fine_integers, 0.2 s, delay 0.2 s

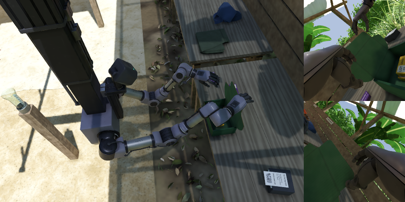R 812 -71 299, 65 23 -73, 53 55 65, 60, tips 15 10 124, 24 84 126, 5 84 125, -14 85 122, -36 84 109. L 720 165 202, 65 -22 -73, -53 54 -65, 60, tips 15 -9 124, 24 -84 125, 5 -84 125, -14 -85 121, -36 -84 110. Base. Camera 343 -723 1346, -3 59 -81, 99 -10 -11
81242,-7069,29871,10777,22698,7075,5968,1483,969,12448,2388,8434,12586,500,8440,12524,-1415,8461,12166,-3589,8431,10919,71965,16522,20201,-10833,22669,-7027,5971,1476,-925,12427,2384,-8371,12517,500,-8421,12540,-1417,-8475,12124,-3586,-8423,10957,0,0,0

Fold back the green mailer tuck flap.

81252,-7108,29879,10776,22697,7072,5959,1472,969,12443,2407,8483,12585,500,8387,12521,-1451,8509,12165,-3550,8421,10921,75230,13681,26388,-10833,22669,-7032,5972,1501,-865,12429,2399,-8430,12516,500,-8481,12534,-1428,-8495,12122,-3607,-8423,10955,5,-9,1
